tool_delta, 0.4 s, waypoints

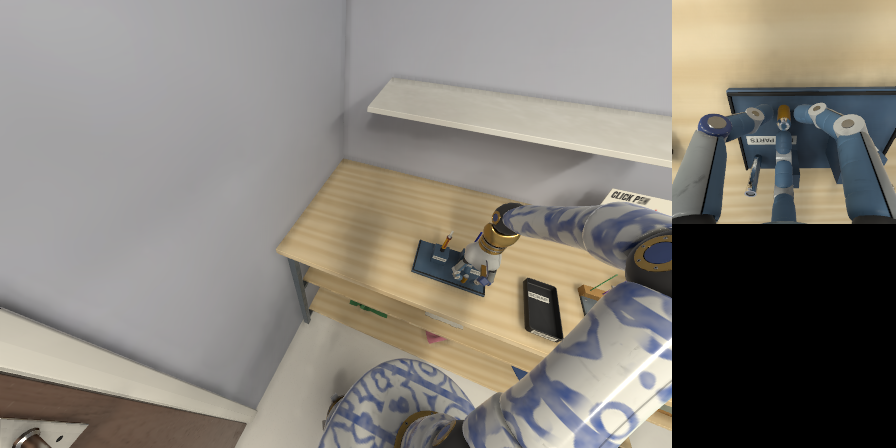R 396 653 375, 0 100 0, -59 0 81, 25, tips 0 -21 147, 18 10 147, -17 9 146. Base. Camera 695, 0 74 67, 100 0 0

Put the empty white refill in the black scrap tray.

R497533367500500500511t500495499i504503500m495503500 B500500500
